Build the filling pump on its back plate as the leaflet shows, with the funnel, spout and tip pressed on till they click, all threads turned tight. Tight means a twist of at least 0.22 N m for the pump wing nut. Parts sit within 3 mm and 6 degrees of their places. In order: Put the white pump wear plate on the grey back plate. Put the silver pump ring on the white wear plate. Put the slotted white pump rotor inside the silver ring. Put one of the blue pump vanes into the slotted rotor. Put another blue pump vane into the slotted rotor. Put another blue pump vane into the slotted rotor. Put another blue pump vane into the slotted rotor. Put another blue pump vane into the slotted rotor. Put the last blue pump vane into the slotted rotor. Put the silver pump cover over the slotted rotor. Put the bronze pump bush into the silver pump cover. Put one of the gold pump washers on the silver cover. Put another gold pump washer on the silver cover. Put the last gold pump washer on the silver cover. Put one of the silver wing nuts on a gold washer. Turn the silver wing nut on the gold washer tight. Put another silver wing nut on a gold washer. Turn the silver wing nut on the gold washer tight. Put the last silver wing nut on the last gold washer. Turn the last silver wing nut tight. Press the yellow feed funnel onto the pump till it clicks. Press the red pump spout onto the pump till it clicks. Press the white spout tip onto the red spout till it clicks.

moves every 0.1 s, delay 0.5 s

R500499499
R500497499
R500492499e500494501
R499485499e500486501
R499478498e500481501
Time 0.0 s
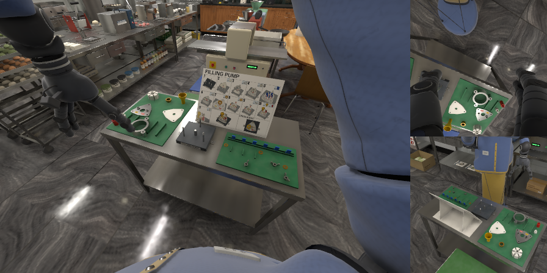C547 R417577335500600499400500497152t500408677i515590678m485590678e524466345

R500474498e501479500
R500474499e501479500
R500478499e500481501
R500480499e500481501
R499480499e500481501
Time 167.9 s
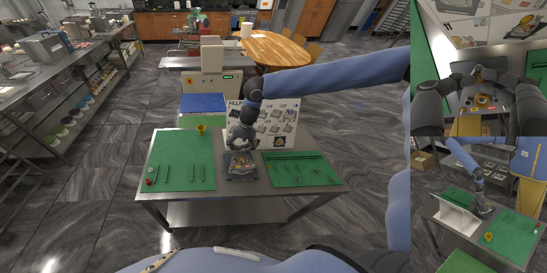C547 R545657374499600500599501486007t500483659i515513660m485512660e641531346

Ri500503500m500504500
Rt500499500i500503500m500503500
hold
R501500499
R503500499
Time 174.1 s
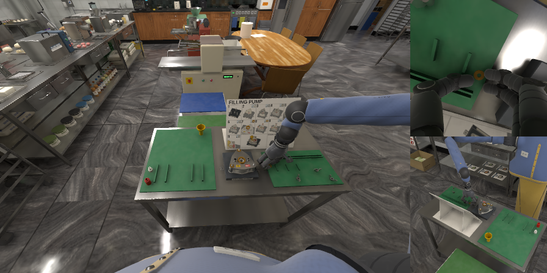C547 R587675361500600500407500464015t500481658i515519660m485518660e672544314

R499494499
R499490499
R499487499i500496499m500499500
R499488499
R499490499500500500500
R499493499
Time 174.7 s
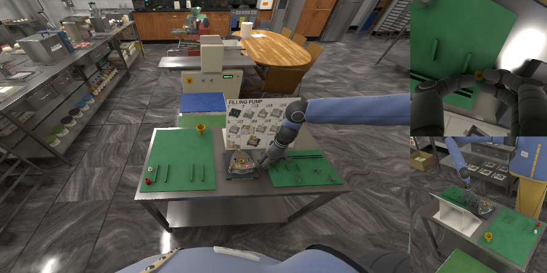C547 R587675361500600499407500464011t500482658i515518660m485515659e672544314

hold
hold
R498493499
R497486499
R494479497500499500500
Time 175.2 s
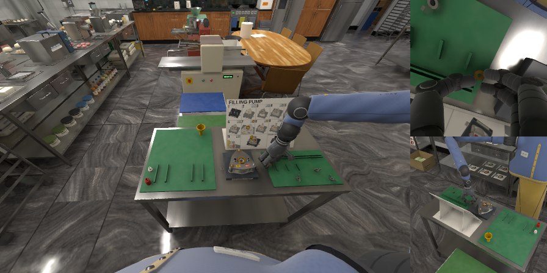C547 R587670361500600500407500464011t500483658i515518660m485514659e673542312

R489475495500497500500
R479473493500493500500
R471472491499489500500e488485515
R466476490499487500500e483484520
R464482489499486500500e482488522
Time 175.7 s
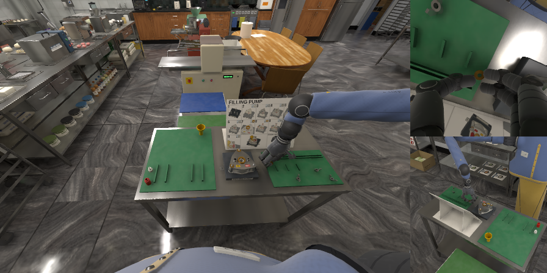C547 R587667361500600500407499464010t500483658i515518661m485514659e673541312

R466489489499487500500e482493522
R470493490499489500500e484495520
R476498491499491500500e487499516
R481502493500493500500e491502512
R487504495e493504508
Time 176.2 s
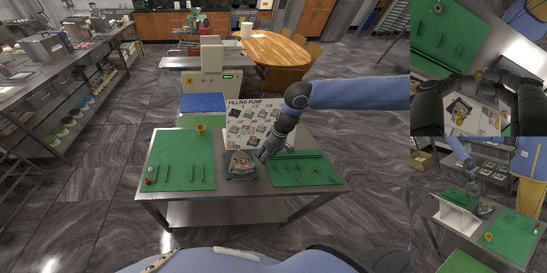C547 R575653358499600499413499450010t500483658i515518661m485514659e668533318

R493504497500499501500
R497503499
R499500499
hold
Ri500495497
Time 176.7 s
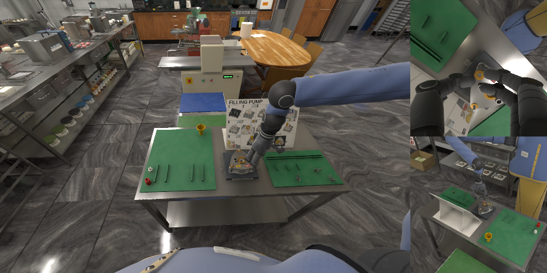C547 R561651353500600498425499434010t500483658i515518661m485514659e659530330

hold
hold
hold
hold
hold
